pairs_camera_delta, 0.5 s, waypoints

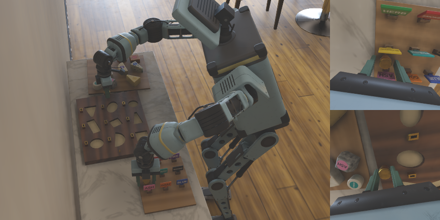R -291 -84 2131, -1 73 68, 30 66 -69, 31. L -77 296 1750, 0 73 69, 100 -6 6, 50. Base. Camera 1441, 1 -73 -68

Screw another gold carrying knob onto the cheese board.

R: position x=+0 y=+1 z=+1 rotation rx=+0.1 ry=+0.1 rz=-0.1 grip=-10 | L: position x=+0 y=+0 z=+0 grip=-50 | base forward=+0 left=+0 turn_left=+0.0
